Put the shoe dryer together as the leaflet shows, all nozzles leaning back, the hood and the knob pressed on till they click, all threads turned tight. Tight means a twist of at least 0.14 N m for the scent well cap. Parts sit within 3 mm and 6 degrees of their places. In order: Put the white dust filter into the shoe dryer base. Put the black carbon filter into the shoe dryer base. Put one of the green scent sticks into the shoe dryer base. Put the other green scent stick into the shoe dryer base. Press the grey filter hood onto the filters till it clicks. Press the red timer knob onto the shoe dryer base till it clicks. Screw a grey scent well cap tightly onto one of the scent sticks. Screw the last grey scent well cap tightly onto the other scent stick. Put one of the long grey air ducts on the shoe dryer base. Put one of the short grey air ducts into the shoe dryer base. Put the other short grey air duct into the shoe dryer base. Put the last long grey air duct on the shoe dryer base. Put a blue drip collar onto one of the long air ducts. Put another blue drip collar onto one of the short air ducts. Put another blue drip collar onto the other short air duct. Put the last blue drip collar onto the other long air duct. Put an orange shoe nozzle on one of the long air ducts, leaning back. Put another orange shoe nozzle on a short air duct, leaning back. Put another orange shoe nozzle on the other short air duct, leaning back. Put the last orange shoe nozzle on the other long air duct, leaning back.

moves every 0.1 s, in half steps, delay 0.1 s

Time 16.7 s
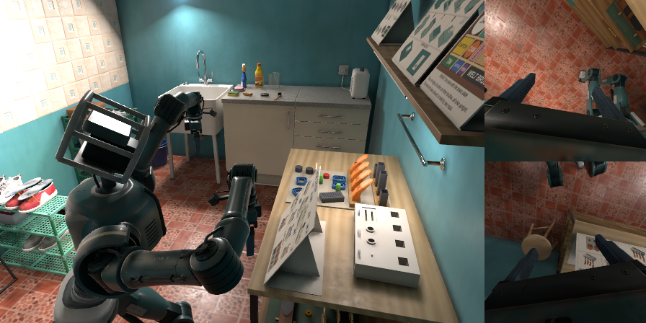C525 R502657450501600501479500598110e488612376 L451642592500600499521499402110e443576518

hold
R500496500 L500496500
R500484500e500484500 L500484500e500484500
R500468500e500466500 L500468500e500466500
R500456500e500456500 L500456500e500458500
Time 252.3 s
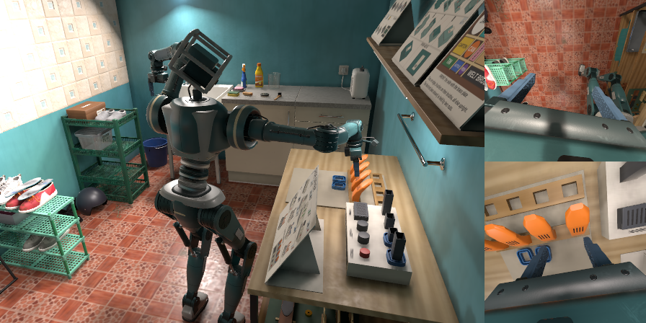C525 R630677600515599498477501403069e579615541 L388616715500600499587499450110e438549660

R497504605503498508500
R497502605503498508500
R497502605503500508500
R497512603503500508500
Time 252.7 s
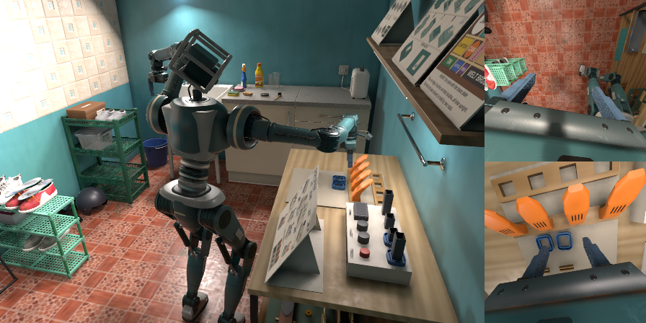C525 R629677620509600500478502402066e583621556 L388616715500600499587499450110e438549660

R498536589503498506500
R498560568502498504500
R499578536502500502500
R501584510
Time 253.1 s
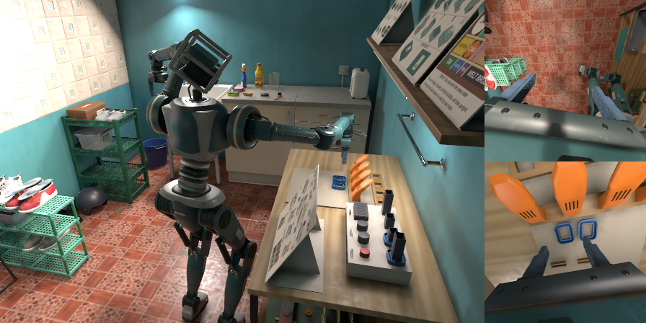C525 R628685639504600501479502402066e584627576 L388616715500600499587499450110e438549660

R502572500
R500552500
R500534498
R502518500
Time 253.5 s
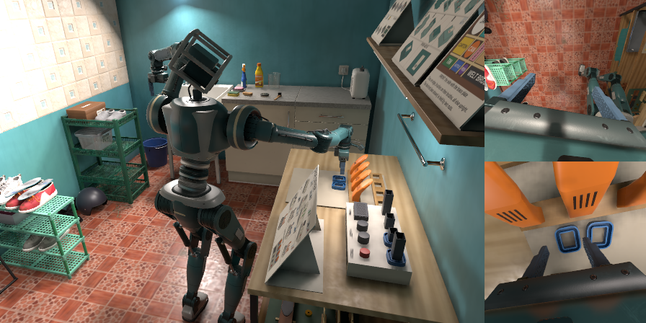C525 R628701641503600501479502402066e582633580 L388616715500600499587499450110e438549660

R500508500
hold
hold
hold
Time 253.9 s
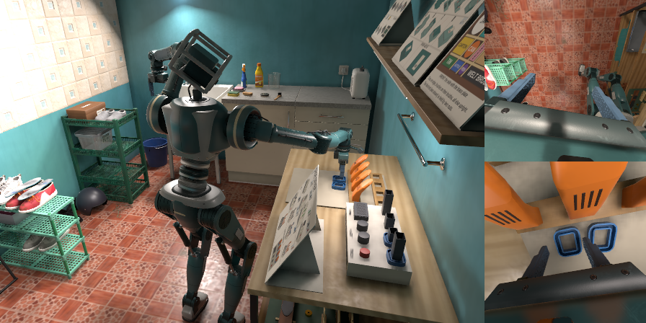C525 R628703641504600501479502402066e582634581 L388616715500600499587499450110e438549660

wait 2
R500502500498500502500
R498508500497502506500
R496510500
R498510500500500502500
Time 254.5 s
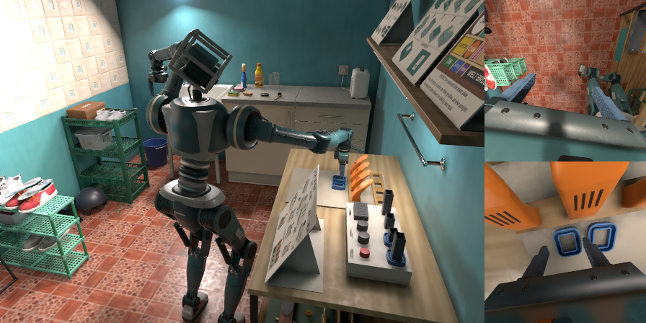C525 R628704641501600500478500402066e581634583 L388616715500600499587499450110e438549660

R500512500
R500512500
R500510500
R500510500
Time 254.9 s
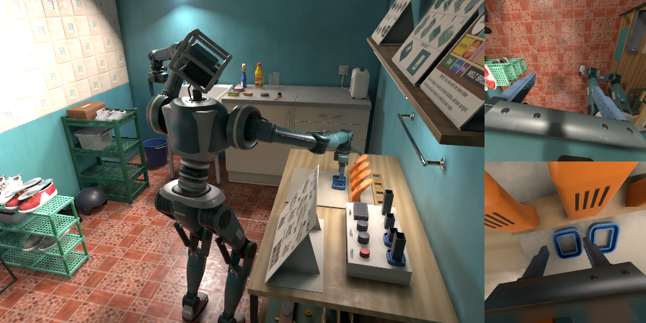C525 R628707641500600500478500402066e581635583 L388616715500600499587499450110e438549660

R500512500
R500512500
R500512500
R500512500
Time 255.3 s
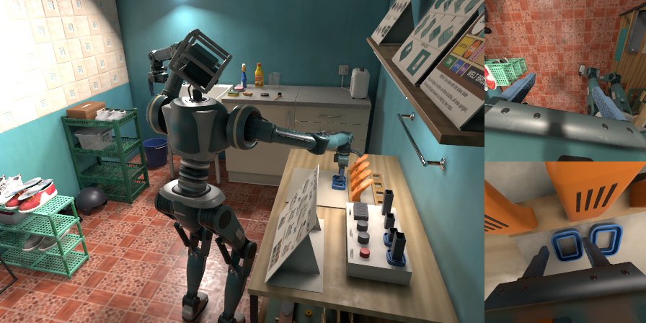C525 R628709641501600500478500402066e580636584 L388616715500600499587499450110e438549660

R500510500
R500510500
R500512500
R502512500
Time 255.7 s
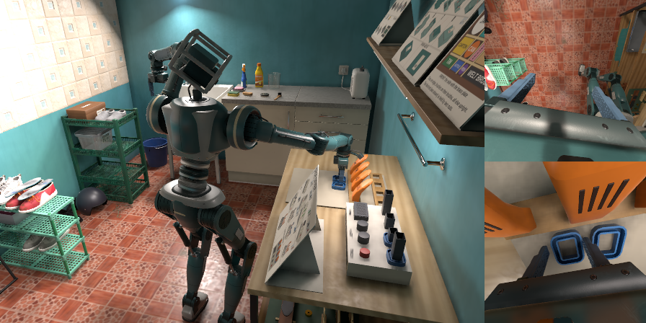C525 R627712641500600500478500402066e580637585 L388616715500600499587499450110e438549660

hold
hold
hold
R500500500500500500460
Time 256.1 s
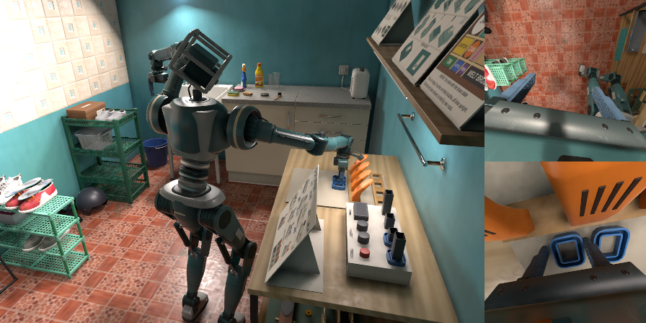C525 R628713641500600500478500402066e580638586 L388616715500600499587499450110e438549660

R500500500500500500460
R500500500500500500460
R500500500500500500490
R500500500500500500490
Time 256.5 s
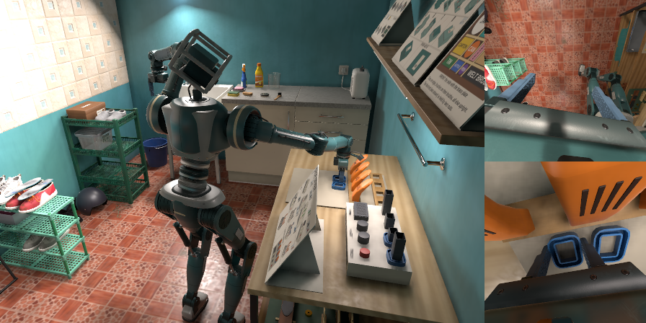C525 R628713641500600500478500402056e580638586 L388616715500600499587499450110e438549660

R500500500500500500490
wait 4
R500484500
R498466500
R500438500
R500414496
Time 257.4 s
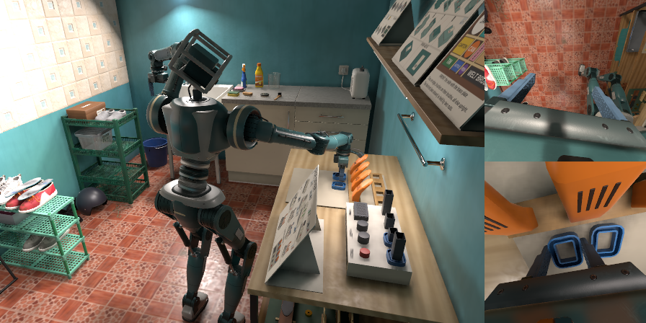C525 R628705641501600500478500402056e581635583 L388616715500600499587499450110e438549660

R498404482498494502500
R497412464498486502500
R495436438500476502500
R495464414500468502500
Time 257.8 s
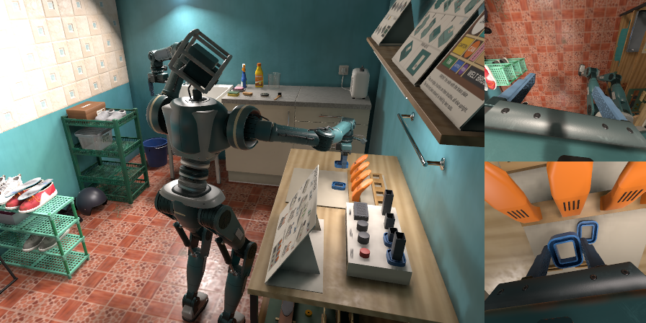C525 R627688635501600500485500401056e584628576 L388616715500600499587499450110e438549660

R494482402500466502500
R493490400500464500500
R494494402500464500500
R494492402498464502500
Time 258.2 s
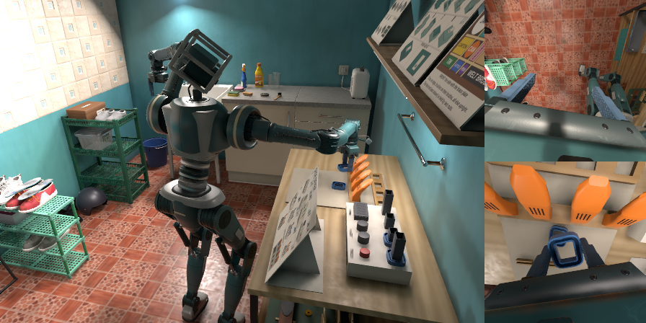C525 R626683614501600500512500401056e583623555 L388616715500600499587499450110e438549660

R494492402498464502500
R494492402500464502500
R494492404500466502500
R494492402500466500500e464460435
